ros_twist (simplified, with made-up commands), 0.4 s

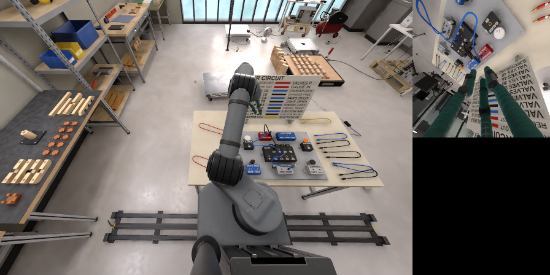R 633 -169 316, -5 -50 -86, 8 86 -51, 24. Base. Head 0 57. Camera 11 167 969, 54 0 -84, 0 -100 0

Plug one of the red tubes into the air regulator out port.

twist: {linear: {x: 0.000, y: 0.000, z: 0.000}, angular: {x: 0.00, y: 0.00, z: 0.00}}
gripper: {position: 0.024}
cmd_vel: {linear: {x: 0.004, y: 0.284}, angular: {z: -0.008}}
head: {pan: 0.00, tilt: 0.00}
